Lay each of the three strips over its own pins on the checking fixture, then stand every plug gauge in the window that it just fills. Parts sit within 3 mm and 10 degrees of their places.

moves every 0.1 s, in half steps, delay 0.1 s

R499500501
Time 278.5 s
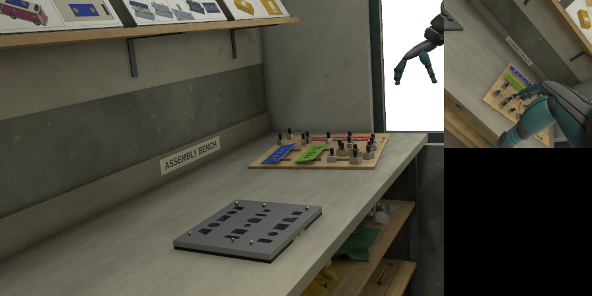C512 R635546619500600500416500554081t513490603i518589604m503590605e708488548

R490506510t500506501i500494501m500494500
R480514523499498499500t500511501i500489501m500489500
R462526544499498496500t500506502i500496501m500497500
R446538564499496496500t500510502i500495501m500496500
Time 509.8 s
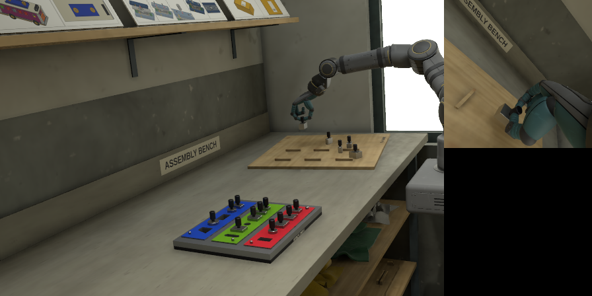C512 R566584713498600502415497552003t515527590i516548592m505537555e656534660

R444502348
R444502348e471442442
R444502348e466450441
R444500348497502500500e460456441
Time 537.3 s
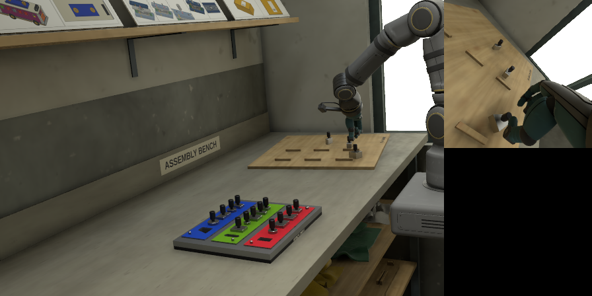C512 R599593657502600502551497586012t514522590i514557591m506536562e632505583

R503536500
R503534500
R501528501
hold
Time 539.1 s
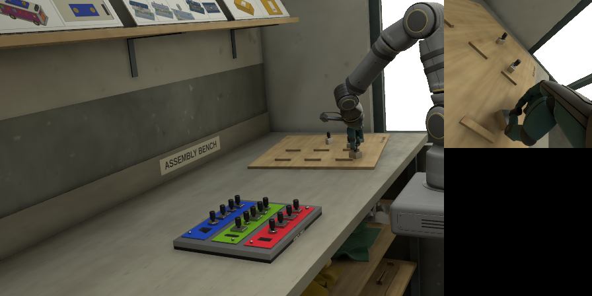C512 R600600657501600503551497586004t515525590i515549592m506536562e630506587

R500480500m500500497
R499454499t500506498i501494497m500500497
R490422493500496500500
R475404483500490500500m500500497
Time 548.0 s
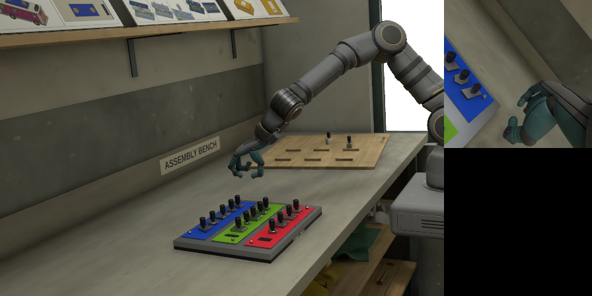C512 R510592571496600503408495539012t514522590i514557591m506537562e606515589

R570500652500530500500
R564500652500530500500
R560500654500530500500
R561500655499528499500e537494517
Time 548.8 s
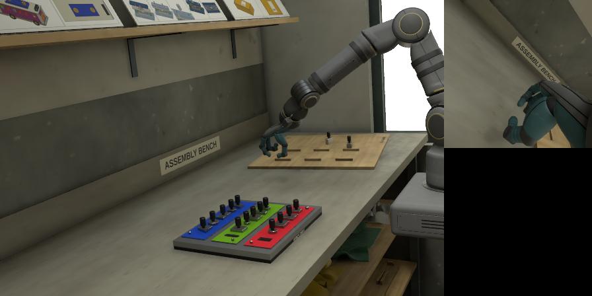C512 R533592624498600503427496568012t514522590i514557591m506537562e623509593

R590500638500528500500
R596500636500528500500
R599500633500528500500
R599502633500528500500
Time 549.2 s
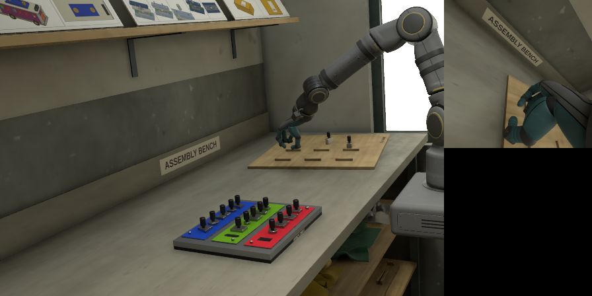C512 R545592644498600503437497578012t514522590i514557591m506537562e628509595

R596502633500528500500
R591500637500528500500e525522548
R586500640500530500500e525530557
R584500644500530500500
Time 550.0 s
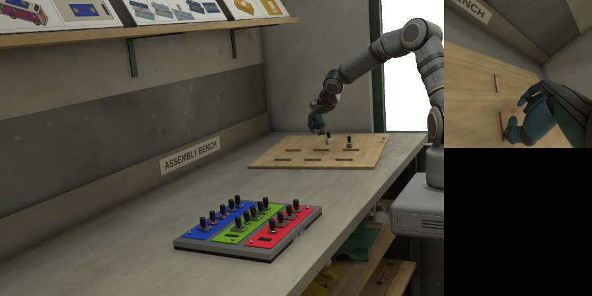C512 R576592692499600502467497594012t514522590i514557591m506537562e636518611

R566502617500524500500
R552502594500518500500e504554550
R539500571501514499500e502544537
R523500544
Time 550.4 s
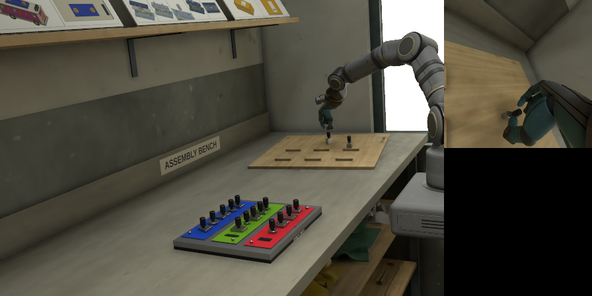C512 R588593711499600502480498598012t514522590i514557591m506537562e637527621

hold
R503500506501502501500
R499498501
hold
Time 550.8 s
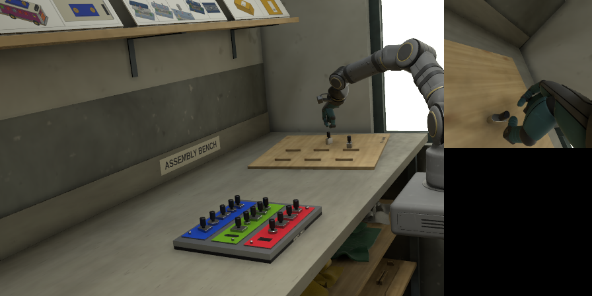C512 R591593717500600502484498599012t514522590i514557591m506537562e637531624

hold
R496516499
R496532499501500499500
R496544499
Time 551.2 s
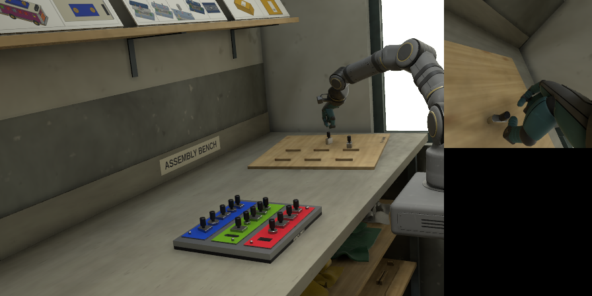C512 R591594717499600502484498599012t514522590i514557591m506537562e637531624

R497540500
R497528500
hold
R500506500
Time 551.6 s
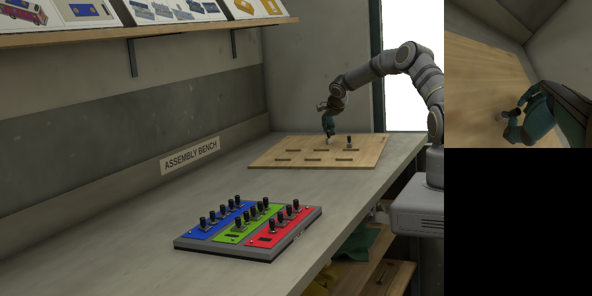C512 R590600717500600503484497599012t514522590i514557591m506537562e636532625

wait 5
R499500499
hold
hold
R499498499
hold
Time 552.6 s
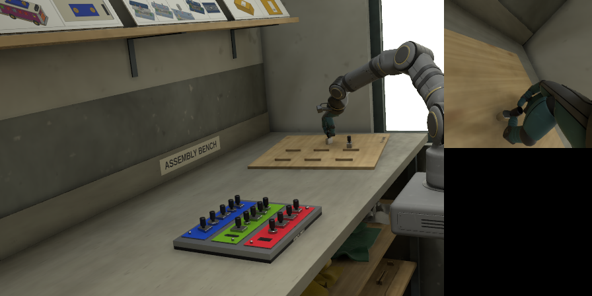C512 R590600717500600503484497599012t514522590i514557591m506537562e635532625

hold
hold
Rt500505500i500495500
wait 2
Ri501495500
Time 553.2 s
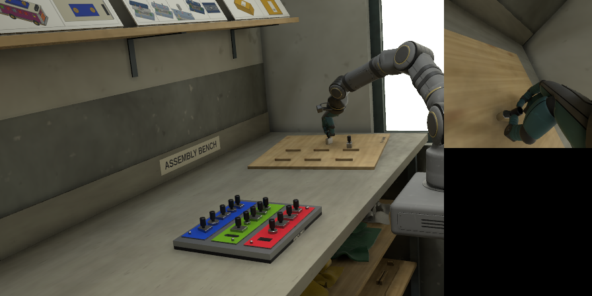C512 R590600717500600503484497599007t514525590i515553592m506537562e635532625

Ri500495500
Rt500501500i500495500
Rt500498500i500499500
Rt500501499i500498499
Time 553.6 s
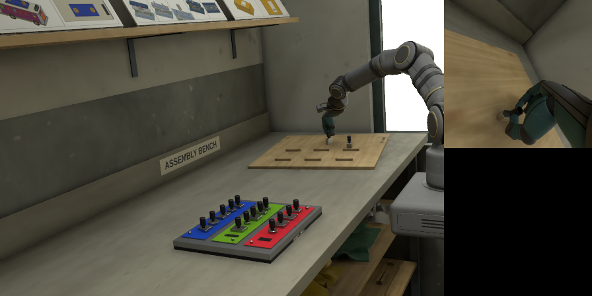C512 R590600717500600503484497599004t514526590i515549592m506537562e635532625

Rt501504498i501496497m500500498
Rt501506498i501495497m500500497
R500488500t501505498
R500466500t501506498i501494498m500500497
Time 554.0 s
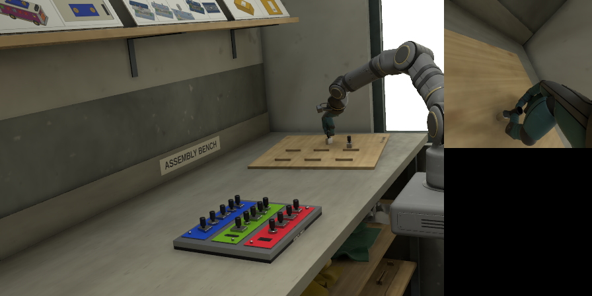C512 R590600717500600503484497599003t514527590i515548591m506537560e635532625

R496436493500498500500
R490410481500494500500m500500497
R477408450500488500500
R459432409500478500500e521436444
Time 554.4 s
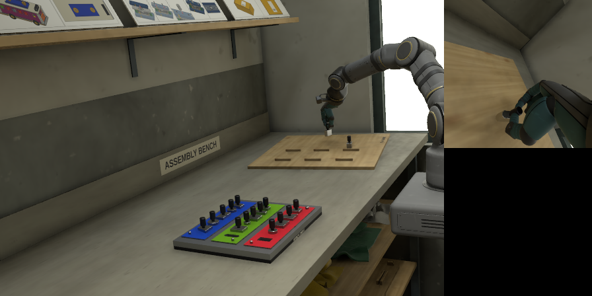C512 R589590715500600503483497598003t515527590i515548592m506537557e636529623

R444464373500468500500i501494497m500500498
R434486352499462499500
R430496345499460499500
R427500345497460500500m500501498
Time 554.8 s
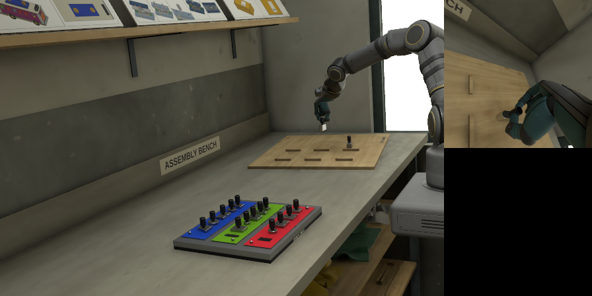C512 R580584696499600504466496594003t515527590i515548592m506537555e639518613

R422502348497460500500
R414502352497458500500e495468443
R404502359499458499500e491478456
R396502364497458500500e485488473
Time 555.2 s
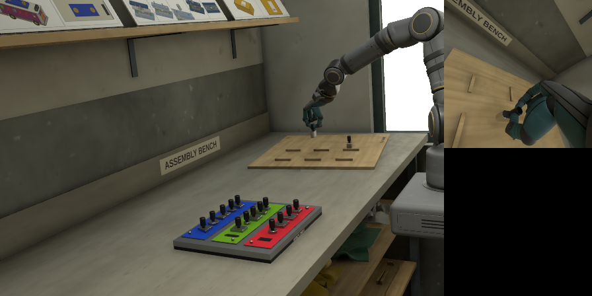C512 R568584671499600503446497584003t515527590i515548592m506538553e638510600

R392500368497458500500e479494484
R389500371499460501500e475498491
R392500368500462500500e470500495
R397500366500462500500
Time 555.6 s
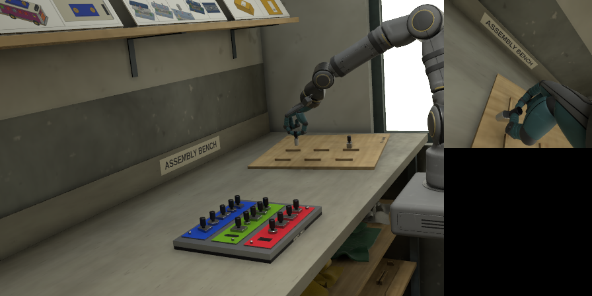C512 R550584650498600503428497569003t515527590i515548592m506538553e635509596

R403500360500464500500
R413500356499464501500
R420500352499464501500
R430500348499466501500
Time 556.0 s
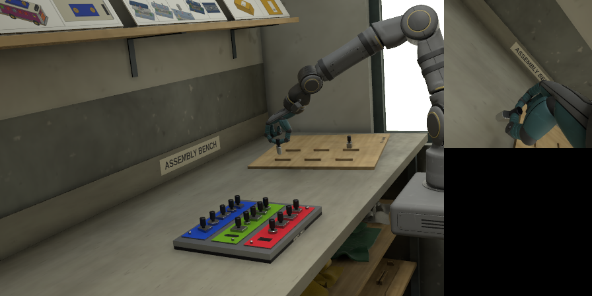C512 R534584627498600502415497553003t515527590i515548592m506538553e630509595

R437500344499466501500e468504490
R447498339500466500500
R457498338499464499500
R466498335500462500500
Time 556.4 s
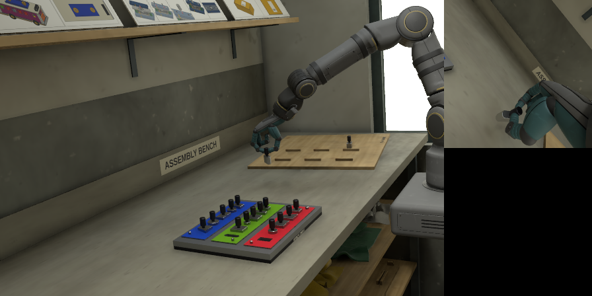C512 R525584604497600502408497538003t515527590i515548592m506538553e624509593

R473498334499462501500
R477500333499460501500
R477498333497460500500e455516494
R471498336499458499500e441524499
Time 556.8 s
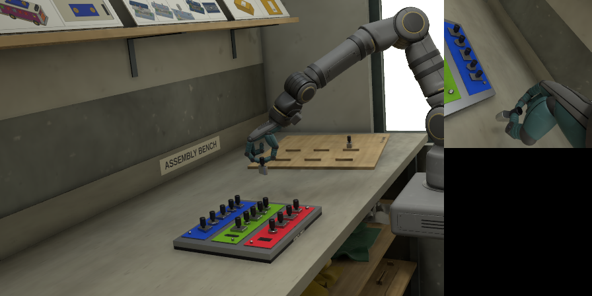C512 R519584574497600501401497515003t515527590i515548592m506538553e619509589

R463498338500458500500e425534498
R453498340500458500500e412546490
R444500342499460501500e401558479
R437500344499460501500
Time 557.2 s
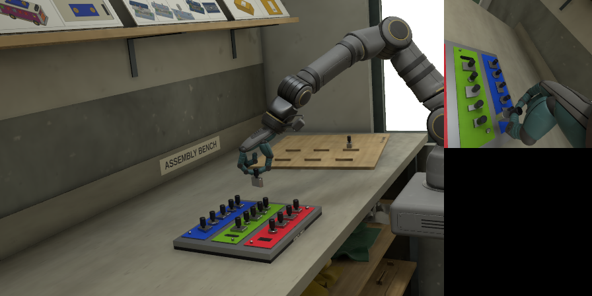C512 R514584550498600501400498494003t515527590i515548592m506538553e608514589

R433500348499460501500
R431500346499460501500
R438514362499464501500
R449538388499472501500
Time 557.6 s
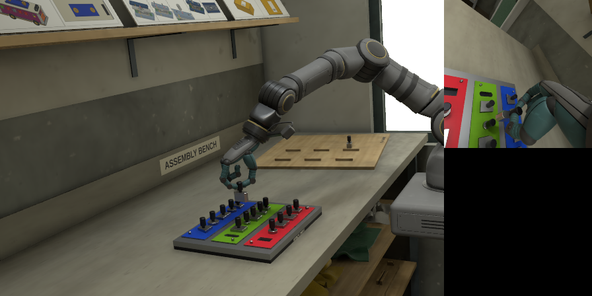C512 R502584521498600500405498469003t515527590i515548592m506538553e591526581

R466556425499480501500
R481560460
R490548487
R499530499
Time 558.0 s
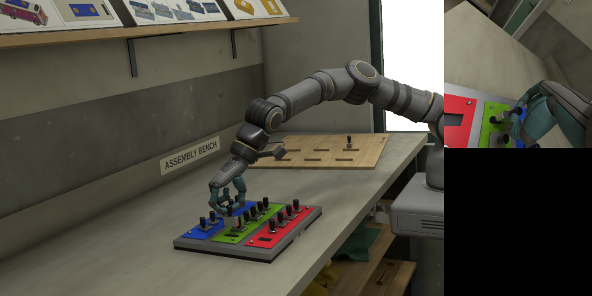C512 R497593508498600499409498459003t515527590i515548592m506538553e582538571

R500516503
hold
hold
hold
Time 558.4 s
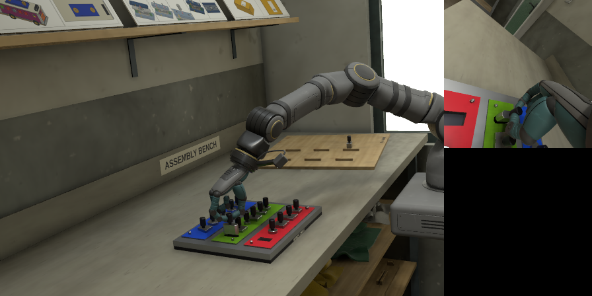C512 R497596508498600499409497459003t515527590i515548592m506538553e581539571

hold
hold
hold
R501498504
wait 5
R503500500499500504500
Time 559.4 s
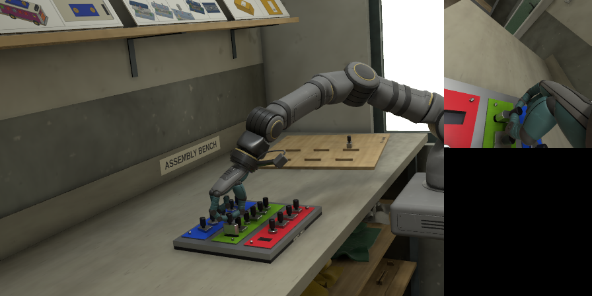C512 R496596509497600499409497459003t515527590i515548592m506538553e581539571

R504504501499498504500e501498510
R503504503e500500508
R501504501e497506506
R500506503
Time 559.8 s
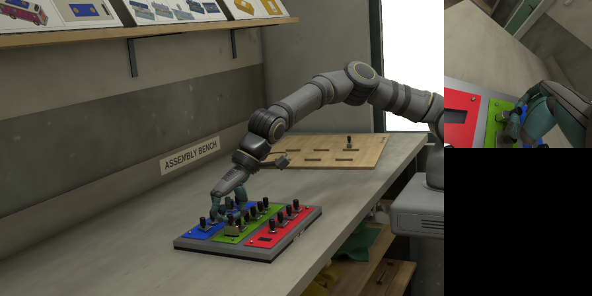C512 R497597509496600499409495458003t515527590i515548592m506538553e582539572

R500508503
R500508503
R501510501
R501510501
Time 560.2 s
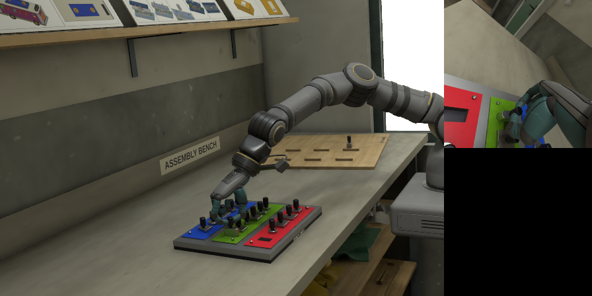C512 R497598509496600498409495458003t515527590i515548592m506538553e581540573

R501512501
R501512501
R501510501
hold
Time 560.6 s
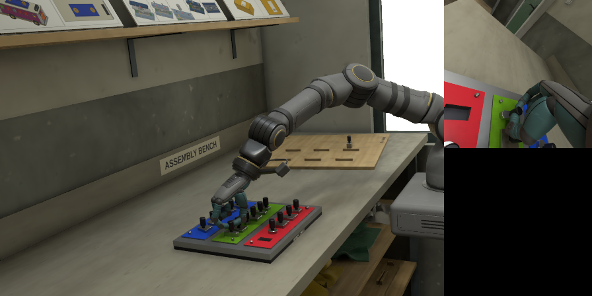C512 R497600509496600498409495458003t515527590i515548592m506538553e581540572

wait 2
Rt500505498i501495497
Rt500502499i500498499
Rt500499500i500501500
Rt500498500
Rt500498500i500502500
Rt500497500i500503500
Rt500494501i499508500m500500501
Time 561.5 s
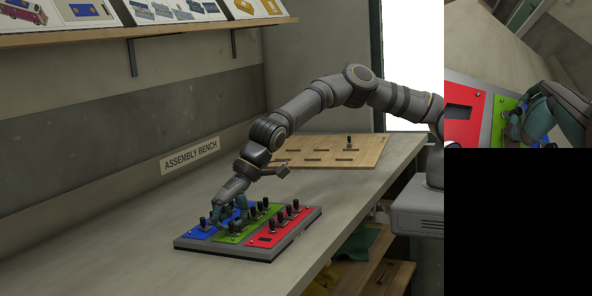C512 R497601509496600498409495458006t515525590i515550592m506538553e581540572

Rt500496500m500499505
Rt500499500
Rm499500505
R501494501m499500505
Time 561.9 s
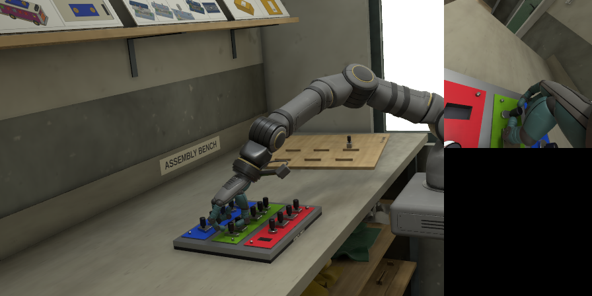C512 R497601509496600498409495458013t514521591i514557592m506537557e581540572

R501476501
R504456507500502500500m500500503
R518444533500508500500
R536448566500514500500
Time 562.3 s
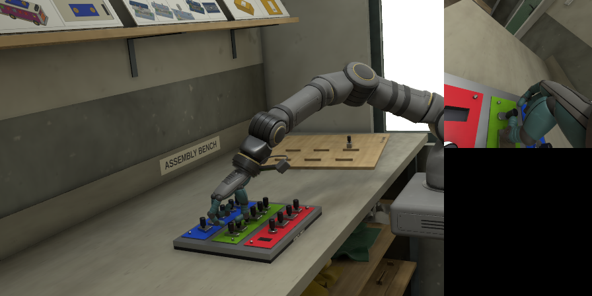C512 R497598509496600499409495458013t514522591i514557592m505537561e581539573

R558464603500520500500e564418569
R573482630500526500500e584410575
R581496644500530500500e598412566
R583500651500532497500
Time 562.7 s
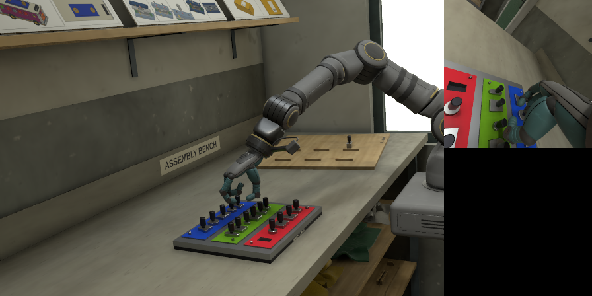C512 R506591525494600499405494469013t514522591i514557592m505537562e590527582

R574502657500534497500
R560502662500534497500
R541504666500534497500
R526502670500534497500
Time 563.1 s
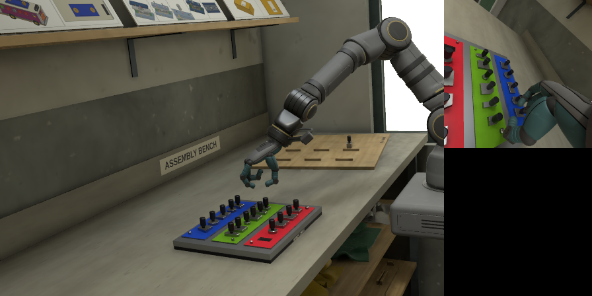C512 R517591550494600499401494487013t514522591i514557592m505537562e607515589

R517502673500534497500e549490536
R515500673500532497500
R520500673501530499500
R527500672500528500500
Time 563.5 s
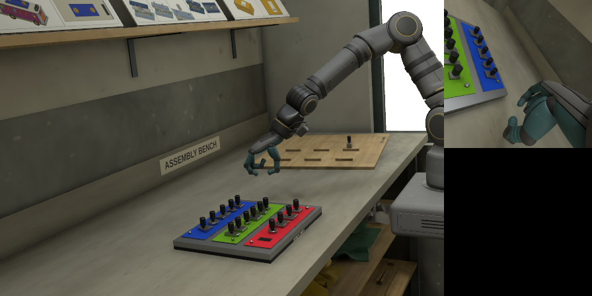C512 R520592578496600500400496506013t514522591i514557592m505537562e617512594

R537500667500526500500
R546500665500526500500
R554500662500524500500e553510543
R564500658500524500500e559512543
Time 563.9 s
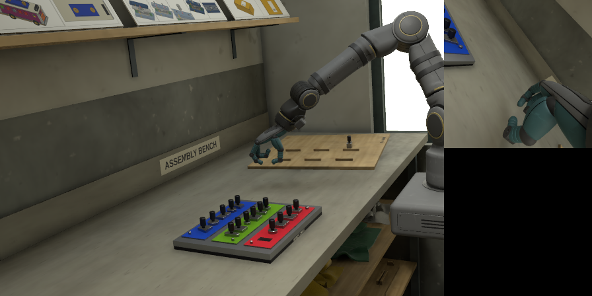C512 R526592605496600500402496521013t514522591i514557592m505537562e624512600

R574500654501524499500
R584500650501524499500
R593500644501524499500
R601502639499524499500
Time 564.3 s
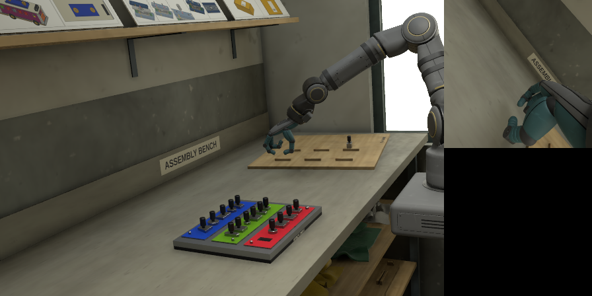C512 R536592627496600501405496532013t514522591i514557592m505537562e634514606

R610500630499524499500e576516521
R616502625499526499500e579518515
R623500618501526499500
R630500611501528499500
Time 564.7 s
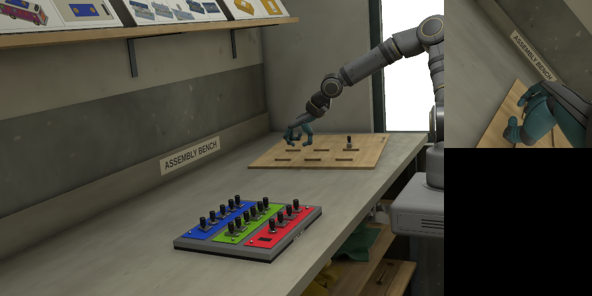C512 R554592649497600501411497544013t514522591i514557592m505537562e646517610

R636500602501530499500
R639502597500532500500
R642502591499534499500
R640502590499534499500e555514485
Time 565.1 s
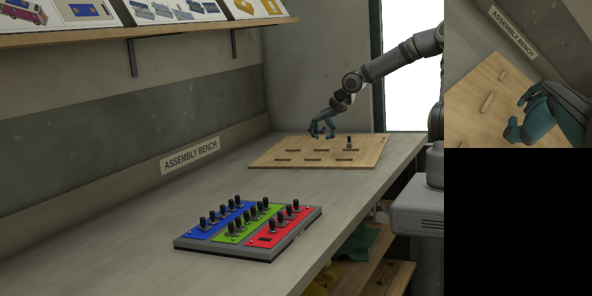C512 R578592668497600502420496560013t514522591i514557592m505537562e658518608

R622500594500532497500e542518498
R599500596501530499500
R571500587501524499500
R549502570500518500500
